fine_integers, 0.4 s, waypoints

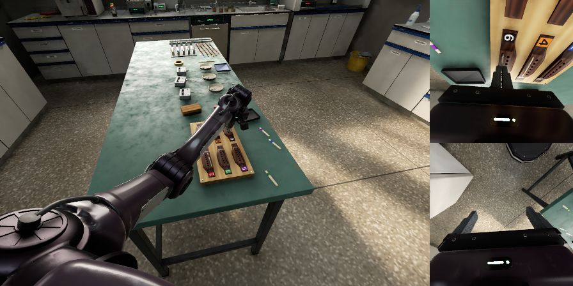R 436 -345 290, 0 0 -100, 0 100 0, 110. L 741 306 49, 30 28 -91, -68 73 0, 2. Camera 128 40 568, 63 36 -69, 49 -87 0
43552,-34451,28958,1,-31399,-7,11000,74055,30612,4882,-10069,25507,2137,181

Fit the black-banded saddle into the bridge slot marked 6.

43576,-34492,28927,-8,-31402,2,11000,74156,30433,4482,-10118,25513,2125,0
